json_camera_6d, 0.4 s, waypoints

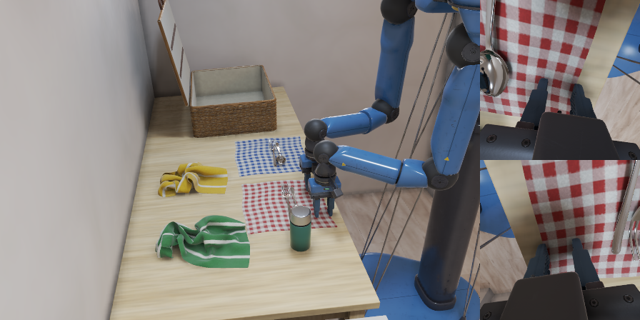R 262 92 1585, 6 85 52, -99 10 -5, 34. L 272 169 1457, 6 86 51, 99 -10 5, 34. Base. Camera 926, -6 -85 -52
{"right": {"position": [0.262, 0.092, 1.585], "rotation": [0.093, 0.512, -0.854, -0.994, 0.096, -0.051], "gripper": 0.034}, "left": {"position": [0.272, 0.169, 1.457], "rotation": [-0.090, -0.509, 0.856, 0.994, -0.097, 0.047], "gripper": 0.034}, "base": [0.000, 0.000, 0.000]}

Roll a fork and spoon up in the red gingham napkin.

{"right": {"position": [0.262, 0.094, 1.586], "rotation": [0.093, 0.512, -0.854, -0.994, 0.097, -0.050], "gripper": 0.031}, "left": {"position": [0.272, 0.172, 1.459], "rotation": [-0.090, -0.509, 0.856, 0.994, -0.098, 0.046], "gripper": 0.031}, "base": [0.000, 0.000, 0.000]}
